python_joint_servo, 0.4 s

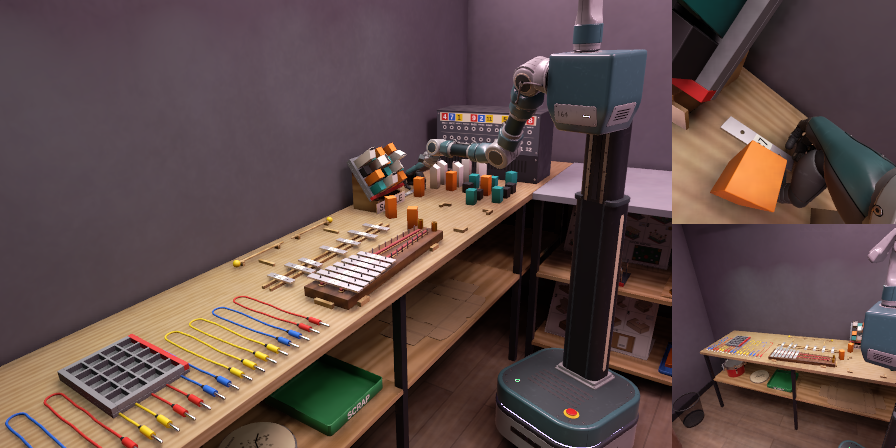R joints -17 29 83 62 31 -53 -17, 59 -763 3, 1 1 -100, 34 -94 0, 18, tips 17 23 106, 17 70 108, 6 43 75, -10 40 66, -21 39 60. Torso joints 801. Base. Camera 1471 975 670, -47 -81 -34, -85 52 -6
arm.servo_j([-0.292, 0.512, 1.445, 1.075, 0.536, -0.927, -0.298])
arm.gripper.move(0.018)
arm.move_thumb(0.017, 0.023, 0.106)
arm.move_index(0.017, 0.070, 0.108)
arm.move_middle(0.006, 0.043, 0.075)
arm.move_ring(-0.010, 0.040, 0.066)
arm.move_little(-0.021, 0.039, 0.060)
torso.move(0.801)
base.move(0.000, 0.000, 0.000)

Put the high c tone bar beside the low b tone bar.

arm.servo_j([-0.288, 0.514, 1.442, 1.060, 0.537, -0.915, -0.303])
arm.gripper.move(0.016)
arm.move_thumb(0.017, 0.026, 0.106)
arm.move_index(0.017, 0.068, 0.108)
arm.move_middle(0.006, 0.043, 0.074)
